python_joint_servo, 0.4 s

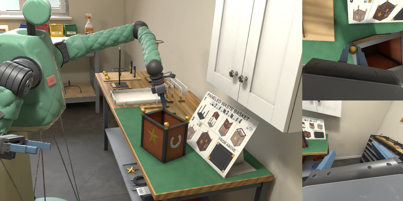R joints -19 19 78 143 86 -68 136, 346 -628 340, 100 3 -7, 6 -91 42, 110. L joints 106 39 -108 120 -101 78 95, 702 97 221, 30 7 -95, 22 -98 0, 22. Torso joints 666. Camera 726 -1423 846, -6 93 -37, 100 8 5
right.servo_j([-0.335, 0.339, 1.354, 2.501, 1.508, -1.194, 2.380])
right.gripper.move(0.110)
left.servo_j([1.847, 0.680, -1.878, 2.094, -1.770, 1.367, 1.658])
left.gripper.move(0.022)
torso.move(0.666)

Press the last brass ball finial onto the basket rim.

right.servo_j([-0.336, 0.335, 1.352, 2.500, 1.509, -1.193, 2.374])
left.servo_j([1.833, 0.676, -1.889, 2.094, -1.790, 1.356, 1.669])
left.gripper.move(0.000)
torso.move(0.668)
